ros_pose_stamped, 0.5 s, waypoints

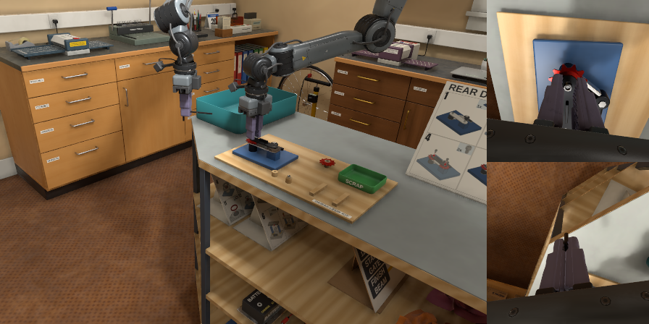R 490 -225 992, 0 0 -100, -85 -52 0, 4. L 380 -39 941, 0 -1 -100, -99 15 0, 16. Base. Camera 1254 641 1409, -69 -56 -46, -65 76 4
right_pose: {position: {x: 0.4900, y: -0.2250, z: 0.9918}, orientation: {x: -0.872, y: 0.489, z: 0.000, w: 0.002}}
right_gripper: {position: 0.0043}
left_pose: {position: {x: 0.3800, y: -0.0387, z: 0.9410}, orientation: {x: 0.652, y: -0.758, z: 0.002, w: 0.003}}
left_gripper: {position: 0.0157}
base: {forward: 0.0000, left: 0.0000, turn_left: 0.000}

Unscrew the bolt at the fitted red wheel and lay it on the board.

right_pose: {position: {x: 0.4903, y: -0.2248, z: 0.9919}, orientation: {x: -0.872, y: 0.489, z: 0.001, w: 0.002}}
right_gripper: {position: 0.0000}
left_pose: {position: {x: 0.3803, y: -0.0388, z: 0.9412}, orientation: {x: 0.355, y: -0.935, z: 0.002, w: 0.001}}
